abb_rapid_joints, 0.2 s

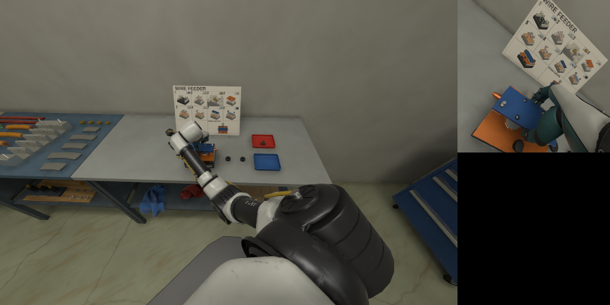R joints 31 4 78 -22 -82 41, 580 -332 98, 0 0 -100, 71 -70 0, 52, tips 15 14 125, 24 81 126, 6 81 126, -10 43 56, -22 42 51. Torso joints 432. Base. Head -43 47. Camera 53 -58 675, 50 -46 -73, -68 -74 0
MoveAbsJ [31.3,3.8,78.2,-21.9,-81.6,41.4], vmax, fine, tool0;
g_MoveTo 52.5;
Set_thumb [15.1,13.5,124.6];
Set_index [24.2,80.9,125.5];
Set_middle [6.4,81.0,125.7];
Set_ring [-10.2,42.6,55.9];
Set_little [-21.9,41.7,50.5];
Set_torso [432.1];
Set_base [0.0,0.0,0.0];
Set_head [-42.6,47.0];

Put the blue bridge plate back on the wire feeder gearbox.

MoveAbsJ [31.0,4.1,78.6,-21.4,-81.7,41.0], vmax, fine, tool0;
g_MoveTo 37.5;
Set_thumb [16.1,36.9,120.4];
Set_index [23.2,69.2,124.3];
Set_middle [5.9,68.0,123.0];
Set_ring [-10.6,42.1,56.5];
Set_little [-21.5,41.7,50.5];
Set_base [-0.1,0.1,0.0];
